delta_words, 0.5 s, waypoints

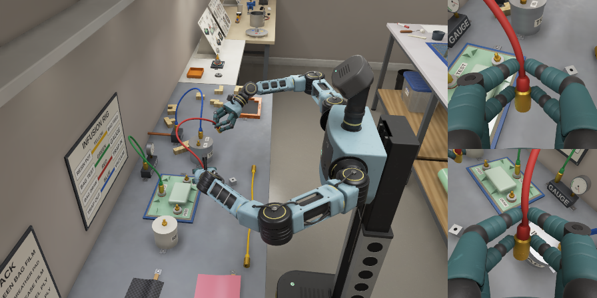R -22 885 1444, -64 51 -57, -72 -15 67, 2, tips 18 -6 131, 19 12 131, -19 15 130, -19 -15 130. L -74 934 1162, -12 50 86, 99 -1 15, 2, tips 18 9 131, 19 -10 131, -19 -14 130, -19 16 130. Base. Camera 1986, 0 57 82, 100 0 0

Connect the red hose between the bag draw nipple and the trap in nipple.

R left 67 down 8 near 1 tipnear 14 cw 28 tipleft 18 close 2t500540465i500448444m500450450r500550451 L left 61 down 26 away 89 tipaway 20 ccw 28 tipleft 9 close 2t500460466i500550443m500551449r500449450 B500500500
